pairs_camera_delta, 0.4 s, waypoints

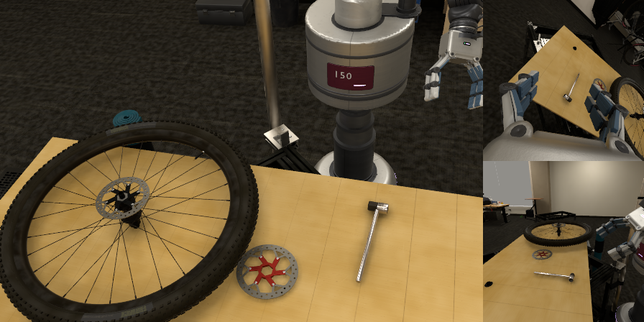R 507 -147 1147, -16 99 -7, -98 -16 -9, 99. Camera 1080, -14 -70 -70

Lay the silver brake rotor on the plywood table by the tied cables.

position x=-99 y=+23 z=+14 rotation rx=+0.2 ry=+6.5 rz=+4.2 grip=-59
